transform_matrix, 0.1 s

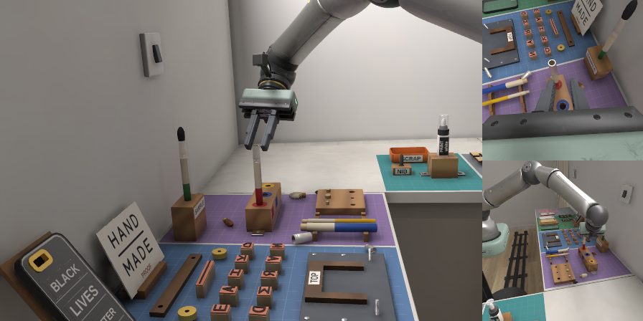R 604 -229 162, 20 69 -70, 97 -22 5, 24. Base. Camera 442 718 374, 20 -95 -25, -98 -19 -7
matrix: 0.119 0.973 0.195 0.604 0.691 -0.223 0.688 -0.229 0.713 0.053 -0.699 0.162; gripper: 0.024
base: 0.000 0.000 0.000

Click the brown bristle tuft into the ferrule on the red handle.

matrix: -0.024 0.999 0.044 0.617 0.815 -0.006 0.579 -0.226 0.579 0.049 -0.814 0.152
